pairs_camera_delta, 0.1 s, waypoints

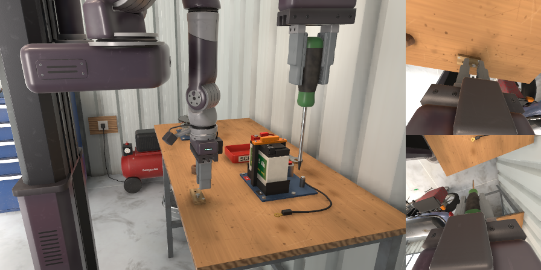R 162 -91 436, 1 95 31, 100 -4 9, 30. L 2 120 735, 1 95 31, 25 30 -92, 21. Base. Camera 395, -1 -95 -31

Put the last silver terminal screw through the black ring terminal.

R: position x=+0 y=+0 z=-1 rotation rx=+0.1 ry=+0.7 rz=+0.0 grip=-30 | L: position x=+1 y=-1 z=-1 rotation rx=+0.0 ry=+0.1 rz=-0.1 | base forward=+0 left=-1 turn_left=+0.0
